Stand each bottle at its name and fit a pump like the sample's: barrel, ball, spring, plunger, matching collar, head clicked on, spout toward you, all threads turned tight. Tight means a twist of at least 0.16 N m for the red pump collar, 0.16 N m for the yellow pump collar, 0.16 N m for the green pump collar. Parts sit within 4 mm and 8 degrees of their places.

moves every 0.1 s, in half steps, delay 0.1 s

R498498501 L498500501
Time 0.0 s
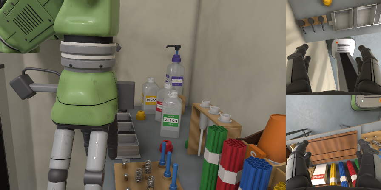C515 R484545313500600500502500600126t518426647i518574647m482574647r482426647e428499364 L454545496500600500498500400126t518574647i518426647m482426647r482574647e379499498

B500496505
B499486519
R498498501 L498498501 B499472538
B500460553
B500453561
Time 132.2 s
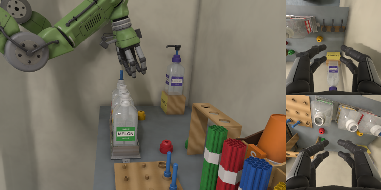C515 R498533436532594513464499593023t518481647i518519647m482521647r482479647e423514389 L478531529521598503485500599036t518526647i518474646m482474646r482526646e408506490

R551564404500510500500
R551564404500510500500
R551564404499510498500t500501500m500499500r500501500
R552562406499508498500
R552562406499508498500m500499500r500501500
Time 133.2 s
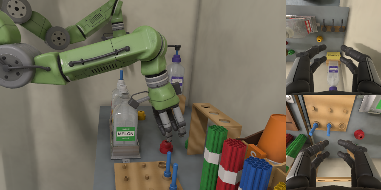C515 R524565390533594509475499597022t518482647i518519647m482519647r482481647e428519378 L478531529521598503485500599036t518526647i518474646m482474646r482526646e407506490

R500500496
hold
hold
hold
hold
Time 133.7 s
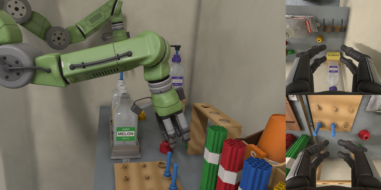C515 R525566388533594509475500597022t518482647i518519647m482519647r482481647e428519378 L478531529521598503485500599036t518526647i518474646m482474646r482526646e407506490

R501498502
hold
hold
hold
R498520501500502500500
R498540501t500503500i500497500m500497500r500503500
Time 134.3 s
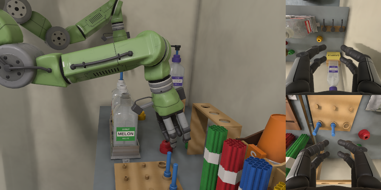C515 R526566389534594509475500597022t518482647i518519647m482519647r482481647e428519378 L478531529521598503485500599036t518526647i518474646m482474646r482526646e407506490

R498548501t500505500i500495500m500495500r500505500
R498544501t500505500i500495500m500495500r500505500
R497528499t500505500i500495500m500495500r500505500
Rt500505500i500495500m500495500r500505500
Rt500505500i500495500m500495500r500505500
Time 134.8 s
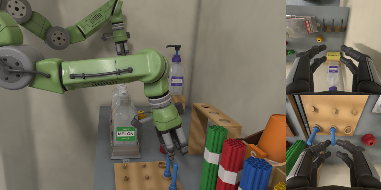C515 R526576389533594509476500597010t518488647i518514647m482513647r482487647e427519378 L478531529521598503485500599036t518526647i518474646m482474646r482526646e407506490

Rt500500499i500500499m500494500r500505500
Ri500500499m500494500r500506500
Rt500502499i500497499m500497500r500503500
Rt500509497i500488496m500492496r500508496
Rt500515494i500479491m500483490r500517490
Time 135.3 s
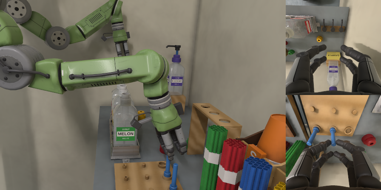C515 R525576389533594509476500597009t518488647i518514647m482507647r482493647e427520378 L478531529521598503485500599036t518526647i518474646m482474646r482526646e407506490

R498494501t500519491i500473487m500478486r500522486
R498478501
R498462501r500521488
R494448514500498500500m500480488
R488438530498496501500
